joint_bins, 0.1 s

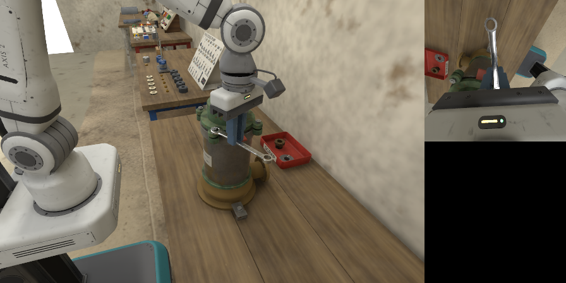R joints 16 10 111 1 59 47, 487 -117 292, 0 1 -100, -89 -46 -1, 13. Torso joints 434. Base. Camera 328 -515 582, 21 79 -58, 96 -26 -2

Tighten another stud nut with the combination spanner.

128 128 129 128 128 128 0 128 128 128 128
